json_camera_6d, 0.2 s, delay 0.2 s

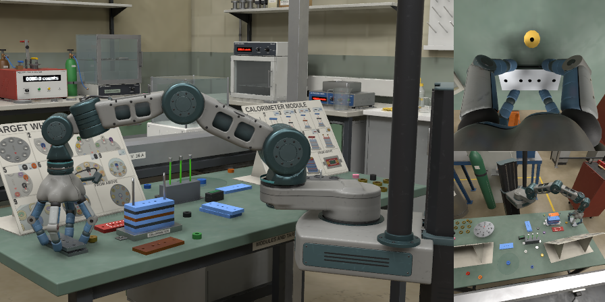R -385 207 1537, 0 99 17, -5 17 -98, 70, tips 0 -45 157, 45 0 157, 0 44 157, -44 0 157. Base. Camera 1342, 1 -99 -16
{"arm": {"position": [-0.385, 0.207, 1.537], "rotation": [0.999, 0.011, -0.046, -0.047, 0.167, -0.985], "gripper": 0.070, "thumb": [0.000, -0.045, 0.157], "index": [0.045, 0.000, 0.157], "middle": [0.000, 0.044, 0.157], "ring": [-0.044, 0.000, 0.157]}, "base": [0.000, 0.000, 0.000]}

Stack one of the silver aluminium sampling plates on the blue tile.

{"arm": {"position": [-0.382, 0.177, 1.535], "rotation": [0.989, 0.028, -0.148, -0.151, 0.156, -0.976], "gripper": 0.055, "thumb": [0.000, -0.029, 0.152], "index": [0.020, -0.001, 0.149], "middle": [0.000, 0.021, 0.149], "ring": [-0.021, -0.001, 0.150]}, "base": [0.000, 0.000, 0.000]}
